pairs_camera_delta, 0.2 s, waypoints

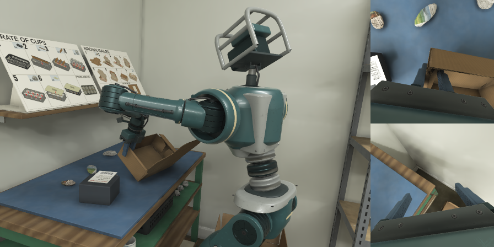R 162 60 1689, -31 69 66, 89 -3 45, 110. L -266 134 1237, -33 87 36, 56 -13 82, 27. Base. Camera 518, 6 -98 -19

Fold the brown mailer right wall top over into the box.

R: position x=+0 y=+0 z=+0 rotation rx=+0.0 ry=-0.1 rz=+0.0 | L: position x=-17 y=+12 z=+13 rotation rx=+0.1 ry=+0.0 rz=+0.1 grip=-3
